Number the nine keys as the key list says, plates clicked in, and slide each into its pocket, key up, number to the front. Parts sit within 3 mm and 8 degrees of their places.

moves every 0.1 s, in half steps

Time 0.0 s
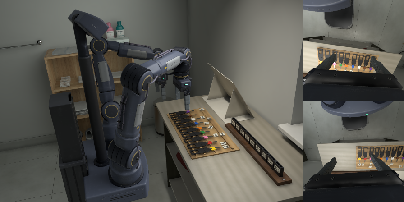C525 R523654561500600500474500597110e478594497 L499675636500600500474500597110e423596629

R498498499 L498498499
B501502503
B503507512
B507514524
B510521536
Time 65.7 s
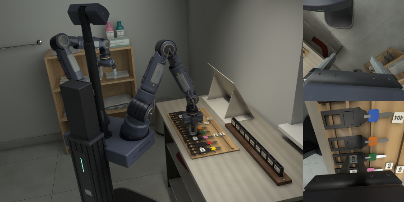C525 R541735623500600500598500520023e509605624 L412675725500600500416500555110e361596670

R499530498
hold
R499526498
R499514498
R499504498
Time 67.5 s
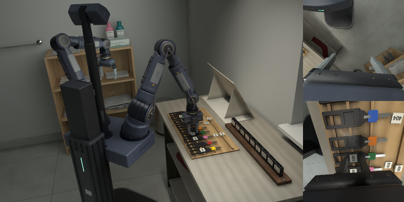C525 R541733623500600500598500520035e508604623 L413675725500600500416500555110e361597669

R510466497500488500500
R522470495500474500500
R542482493500454500500
R562492491500434500500
R578500488500416500500
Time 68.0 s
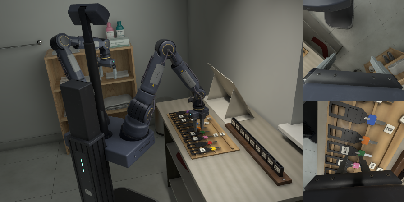C525 R550728622500600500586500551035e508603618 L413675725500600500416500555110e361597669

R586500485500404500500
R592500485500398500500
R592498485500398500500
R586498487502404499500
R576500488502416499500
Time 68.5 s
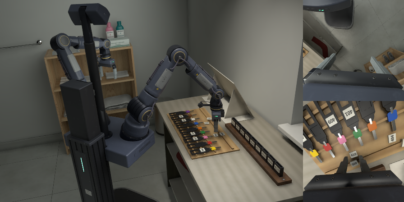C525 R576728619499600500508500600035e522611612 L413675725500600500416500555110e361597669

R556506491499436498500
R536510495499456498500
R516510497499478498500
R506510498
hold
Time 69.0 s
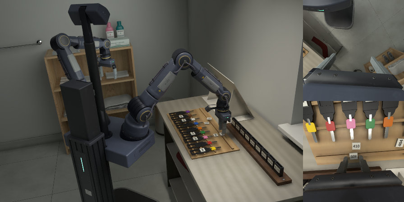C525 R583731617500600499480501598035e528616610 L413675725500600500416500555110e361597669

hold
hold
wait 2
R497504499
R497508499503500501500
R498514501
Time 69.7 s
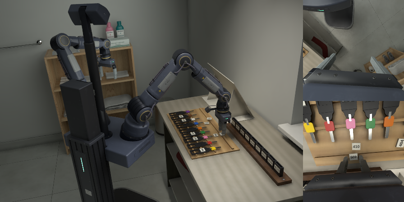C525 R583732617500600500480500598035e529616610 L413675725500600500416500555110e361597669

R498518501
R497518499
R497512499
hold
hold
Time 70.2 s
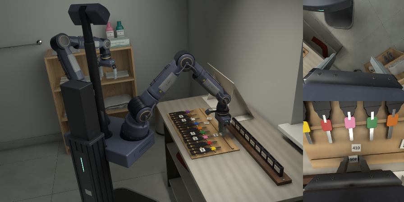C525 R583735618500600501480499598035e531618611 L413675725500600500416500555110e361597669

hold
R497498499500500500465
hold
hold
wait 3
R499490498
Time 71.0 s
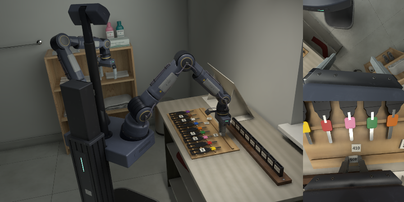C525 R583735618499600500480499598027e531618611 L413675725500600500416500555110e361597669

R499476498
R495464504
R489462512
R476472529
R458486553
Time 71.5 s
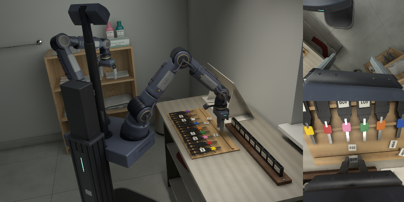C525 R579728622500600501480499598027e526614610 L413675725500600500416500555110e361597669

R440496576
R429498592
R423498600e463484549
R420498603
R423498600
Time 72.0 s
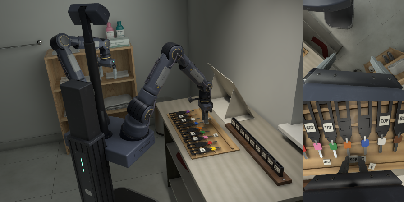C525 R562728645500600500480500598027e517609621 L413675725500600500416500555110e361596669

R421500601
R421500601
R421500601
R423498600
R421498603
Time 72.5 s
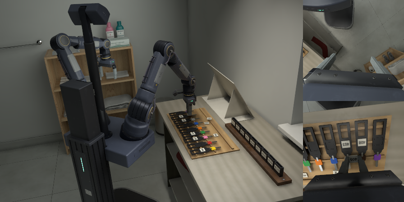C525 R540728675500600500480500598027e507609636 L413675725500600500416500555110e361596669

R426498597
R434502584
R454508559
R473516534
R488520514
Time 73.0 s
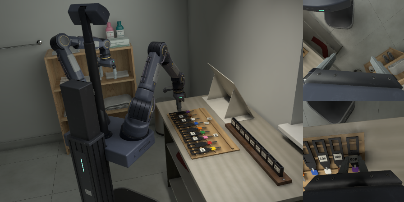C525 R527730692500600500480500598027e499613647 L413675725500600500416500555110e361596669

R497518503
R499510498
R499504498
hold
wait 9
R501500496
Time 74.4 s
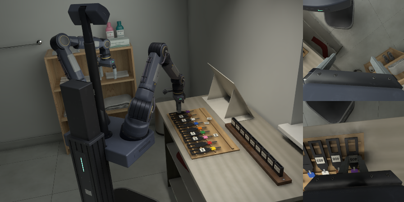C525 R527732692500600500480500598027e499614649 L413675725500600500416500555110e361596669

hold
hold
hold
R499502498
R501504496
R501508496
